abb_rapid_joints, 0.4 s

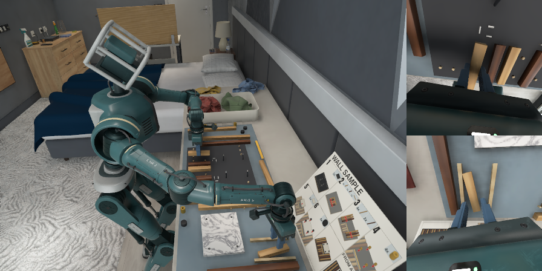R joints 76 42 -71 39 76 -88 -17, 583 -469 75, 0 0 -100, -22 98 0, 30. L joints 67 29 -80 122 -108 99 83, 334 68 80, 0 1 -100, -9 -100 -1, 21. Torso joints 378. Base. Camera 352 -1030 858, 1 85 -53, 100 -4 -5
T_ROB_R: MoveAbsJ [75.8,42.4,-71.0,39.2,75.9,-87.7,-17.3], vmax, fine, tool0;
T_ROB_R: g_MoveTo 30.0;
T_ROB_L: MoveAbsJ [66.9,29.4,-79.5,121.5,-107.9,99.5,83.5], vmax, fine, tool0;
T_ROB_L: g_MoveTo 21.1;
Set_torso [377.7];
Set_base [0.0,0.0,0.0];

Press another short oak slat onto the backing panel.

T_ROB_R: MoveAbsJ [75.8,42.4,-71.0,39.3,76.0,-87.8,-17.2], vmax, fine, tool0;
T_ROB_L: MoveAbsJ [65.1,26.9,-81.4,119.3,-111.2,97.9,88.6], vmax, fine, tool0;
T_ROB_L: g_MoveTo 0.0;
